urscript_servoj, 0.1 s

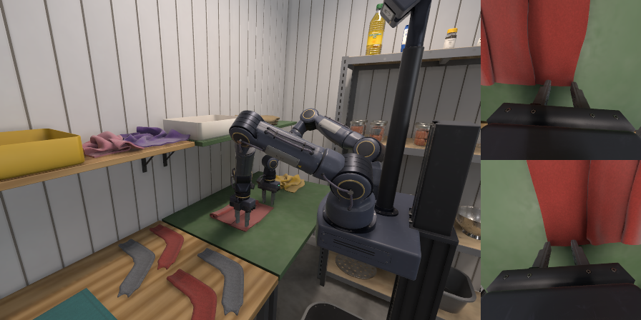R joints 11 66 24 92 -66 48 -34, 494 -115 37, 0 0 -100, 100 -1 0, 40. L joints 11 63 19 94 -62 43 -38, 490 139 37, 0 0 -100, -100 0 0, 39. Torso joints 590. Base. Camera -37 904 585, 56 -79 -27, -82 -58 1
servoj([0.1902, 1.1436, 0.4255, 1.6069, -1.1459, 0.8306, -0.5922]) # right
rq_move(162) # right
servoj([0.1863, 1.0912, 0.3375, 1.6456, -1.0840, 0.7511, -0.6618]) # left
rq_move(164) # left
set_torso([0.590])
set_base([0.000, 0.000, 0.0000])

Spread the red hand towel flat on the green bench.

servoj([0.1916, 1.1780, 0.4121, 1.5882, -1.1670, 0.8148, -0.5854]) # right
servoj([0.1861, 1.1236, 0.3193, 1.6318, -1.1034, 0.7299, -0.6510]) # left
set_base([0.000, 0.000, 0.0001])
